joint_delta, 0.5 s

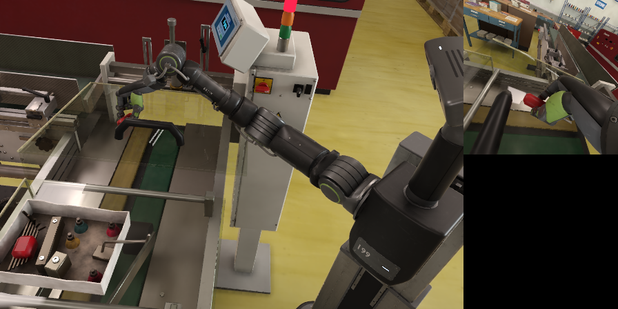R joints 160 94 66 53 61 85 -155, 345 -685 71, 30 19 -94, 40 -92 -6, 10, tips 18 34 113, 19 70 113, 6 51 61, -12 48 56, -26 46 51. Torso joints 823. Camera 701 83 692, -53 -52 -67, -75 66 8

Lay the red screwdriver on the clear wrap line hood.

R500501500501500501500507t500492499i499506500m500500502r500499501l500500501
